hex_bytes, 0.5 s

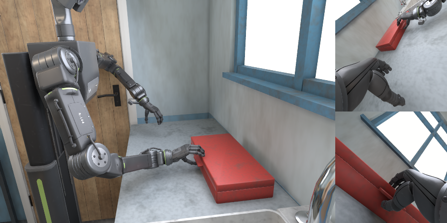R 105 457 836, 82 56 7, 56 -83 6, 42, tips 12 13 105, 18 68 105, 4 69 105, -10 67 102, -23 68 92. L -105 416 1200, 5 100 -3, -87 6 49, 72, tips 13 3 104, 17 -82 105, 4 -82 105, -10 -82 102, -24 -82 89. Base. Camera 514, -1 28 96, 100 5 0

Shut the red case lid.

8037C3822800800800A178008008007F57EF7FF7F67D07F68008008008008008008028047FE80080080019B800800800800800800800800800800800800800800800800800800
